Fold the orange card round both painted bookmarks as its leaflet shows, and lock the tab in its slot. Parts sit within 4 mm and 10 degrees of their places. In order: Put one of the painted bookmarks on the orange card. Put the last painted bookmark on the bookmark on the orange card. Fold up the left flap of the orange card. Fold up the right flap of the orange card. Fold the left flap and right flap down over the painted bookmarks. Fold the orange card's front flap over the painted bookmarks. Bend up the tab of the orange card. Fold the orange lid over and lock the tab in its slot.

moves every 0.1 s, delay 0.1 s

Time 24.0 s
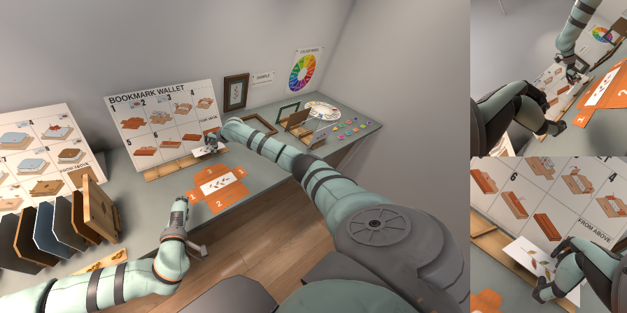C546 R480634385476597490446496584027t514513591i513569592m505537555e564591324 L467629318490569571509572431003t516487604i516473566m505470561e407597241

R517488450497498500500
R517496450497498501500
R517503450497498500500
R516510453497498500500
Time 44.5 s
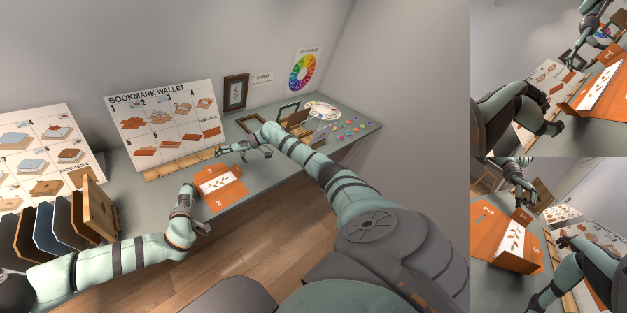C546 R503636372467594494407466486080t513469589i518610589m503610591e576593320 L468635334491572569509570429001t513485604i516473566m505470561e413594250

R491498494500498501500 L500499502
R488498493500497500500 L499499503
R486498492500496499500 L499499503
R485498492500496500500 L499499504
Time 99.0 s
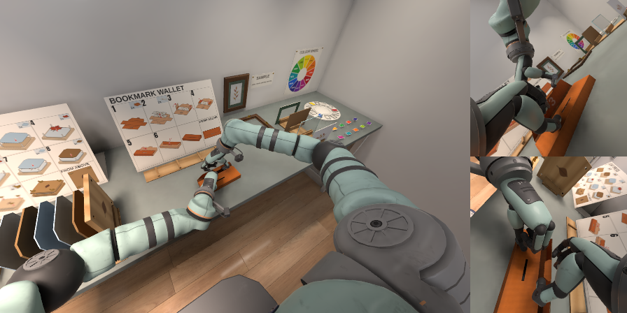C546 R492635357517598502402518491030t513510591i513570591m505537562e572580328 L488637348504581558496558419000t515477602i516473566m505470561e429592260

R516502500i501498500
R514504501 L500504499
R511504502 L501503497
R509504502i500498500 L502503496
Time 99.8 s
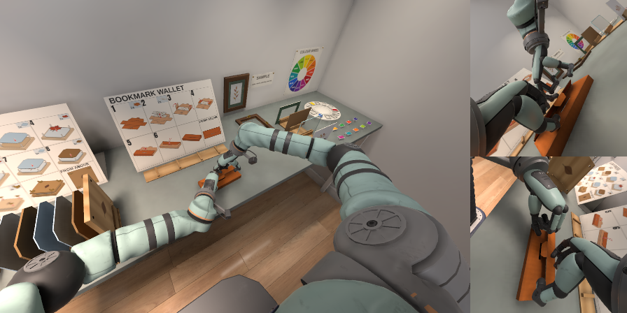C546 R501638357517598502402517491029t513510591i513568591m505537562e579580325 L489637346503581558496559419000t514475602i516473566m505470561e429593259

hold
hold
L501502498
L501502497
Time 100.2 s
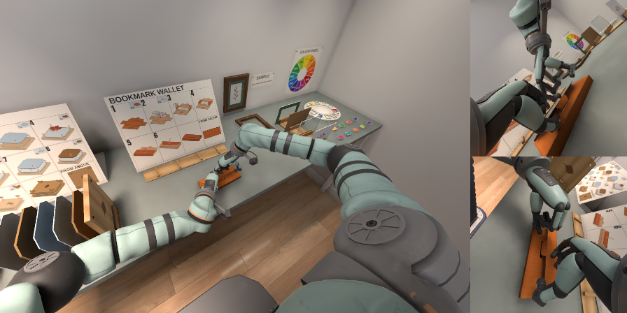C546 R502639357517598502402518491029t513510591i513568591m505537562e579580325 L489637346503581559496559419000t514476602i516473566m505470561e429593259

Ri500501501 L501501496
L501501496
hold
L501501498
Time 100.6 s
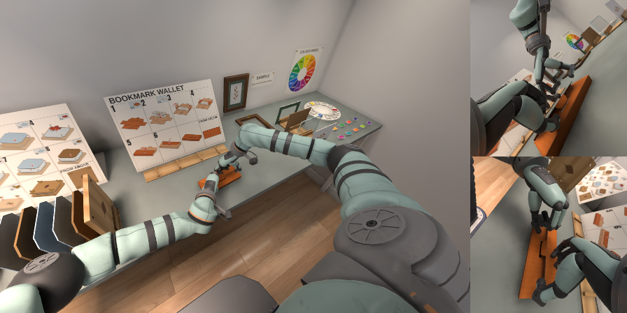C546 R502639357517598502402518491029t513510591i513568591m505537562e579580325 L489637345503581559496559419000t514476602i516473566m505470561e429593258

hold
Ri499502500
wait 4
R500500498
R500501498
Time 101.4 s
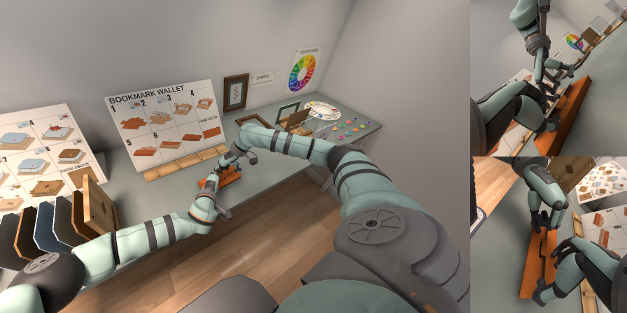C546 R502639357517598502402518491030t513510591i513569591m505537562e579580325 L489637345503581559496559419000t514476602i516473566m505470561e429593258

R501501498 L499501500
R501501497i500501501 L498501501
L497502503
R500501498 L497502504
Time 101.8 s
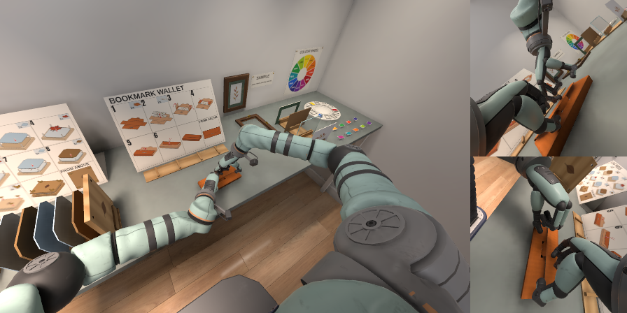C546 R502639357517598502402518491030t513510591i513569591m505537562e579580325 L489637346503581559496559419000t515477602i516473566m505470561e429593259

R500501499
hold
hold
hold
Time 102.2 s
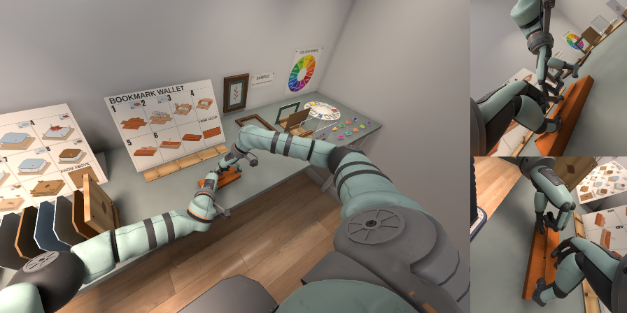C546 R502640357517598502402518491030t513510591i513569592m505537562e579581325 L488637347503581558496558419000t515477602i516473566m505470561e429593259

R500500500 L499503501
L498503502
R500501499
Ri500499500
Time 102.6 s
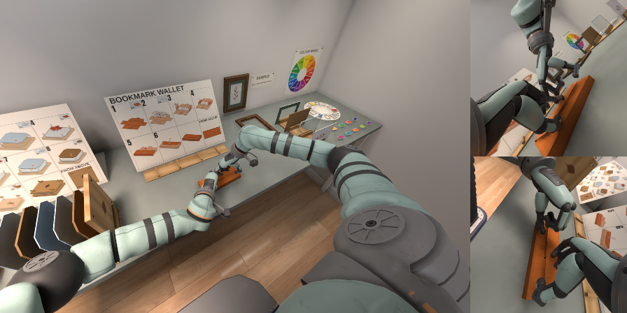C546 R502640357517598502402518491030t513510591i513569592m505537562e579581325 L488637347503581558496559419000t515477602i516473566m505470561e429592259

R501502500
R501502500i500499500
R500502499
hold
R501502500
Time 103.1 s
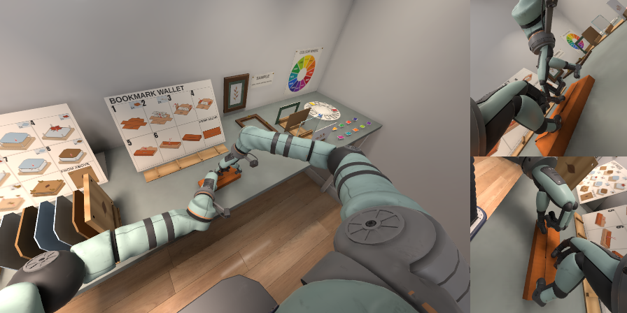C546 R502641357517599502402517491030t513510591i513568590m505537562e579581325 L488637347503581558496559419000t515477602i516473566m505470561e429592259

hold
Ri499500502
hold
R501501499
R501498499i499501502 L500500501
R501495500 L499496500
R502488500 L499491499
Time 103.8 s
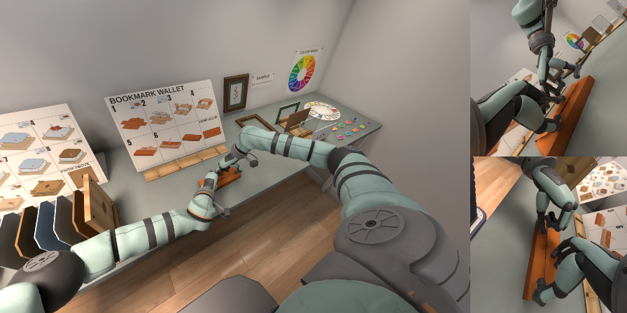C546 R502640357517598502402517491030t513510591i513569592m505537562e579580325 L488637347503581558496558419000t515478602i516473566m505470561e429592259

R502480500 L499486497e494493503
R506474500i500499499 L498480491t499503501e489491502
R511472502500500501500 L496476485
R513472503500504506500 L495475481503499500500
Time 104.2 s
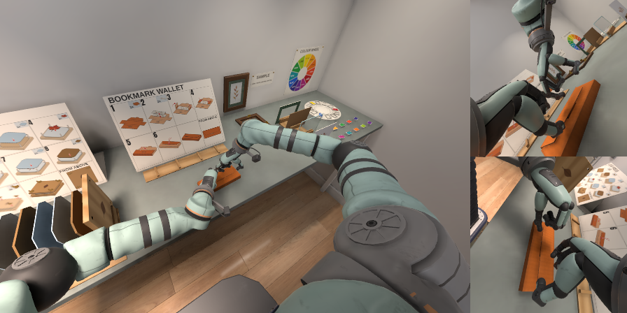C546 R505632357517598502402517491030t513510591i513569592m505537562e583574324 L487630344503581559496559419002t514487604i516473566m505470561e424589258

R514475504500508510500i500500499 L495476479505498500500
R515477504501509511500 L495476475506497500500
R515479504501509512500 L495477472507496500500e488509488
R514480503500510512500 L495478470508496500500e490510487
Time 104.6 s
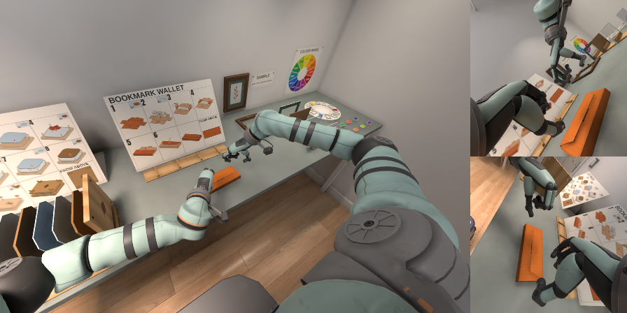C546 R510621359503600502400503503030t513510591i513568591m505537562e594569319 L485620335501577564498564423002t514486604i516473566m505470561e417592253

R514483503500509511500 L496480470508496500500e492512486
R511488502501507509500 L496484476506497500500
R507492501500505506500 L498490484504498500500
R503496500 L499495492
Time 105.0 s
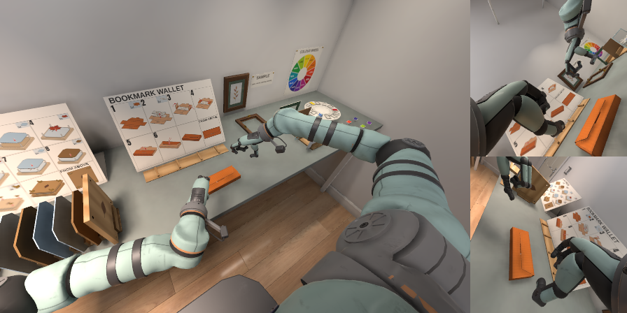C546 R515615361488599503402488515030t513510591i513568591m505537562e601566315 L483612325498570571502571430002t514486604i516473566m505470561e414597249

hold
R500499499
hold
hold
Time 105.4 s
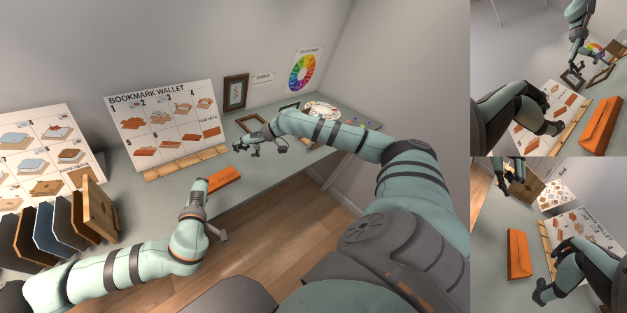C546 R516615361487599502402487516030t513510591i513568591m505537562e601565314 L483612323497569572502572431002t514486604i516473566m505470561e415597248

hold
R500498498 L500498498
R500498497
hold
hold
